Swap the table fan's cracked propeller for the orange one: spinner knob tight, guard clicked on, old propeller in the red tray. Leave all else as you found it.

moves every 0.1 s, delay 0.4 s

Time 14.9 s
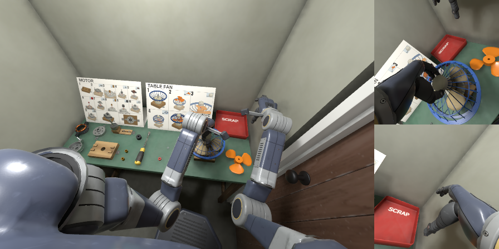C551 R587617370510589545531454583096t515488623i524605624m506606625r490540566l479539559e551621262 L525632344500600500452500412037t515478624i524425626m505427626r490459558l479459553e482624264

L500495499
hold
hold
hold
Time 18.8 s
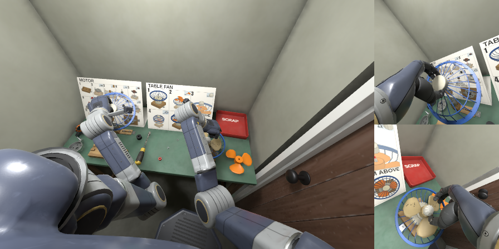C551 R527634345500600500596500528044t515517624i524576625m506576625r490541566l478539560e522609266 L411607364479584550543554427037t515478624i524425626m505427626r490458556l478458551e470627271

hold
R500502499500504500500
R500505499500508500500
R501507498500512500500
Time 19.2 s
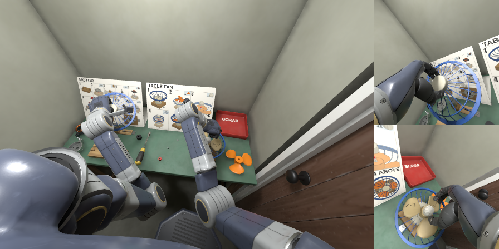C551 R528634345500600500596500528044t515517624i524576625m506576625r490541566l478539560e522609266 L412607364479584550543554427037t514479624i523426625m505428626r490457556l478458551e469627271

R501508498500515500500
R501509499500516500500
R500510499500516500500
R500511498500516500500
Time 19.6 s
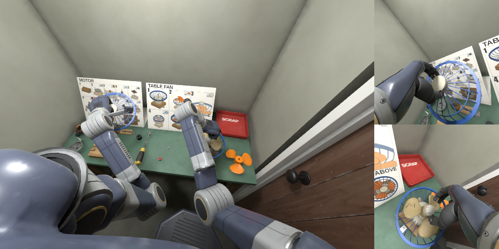C551 R527636345500600500598500521044t515517624i524576625m506576625r490541566l478539560e521608267 L412607364479584550543554427037t514479624i523426625m505428626r490457556l478458551e469627271

R501510498501514500500
R501507499501511501500
R501505499500508501500
R501502498500504500500
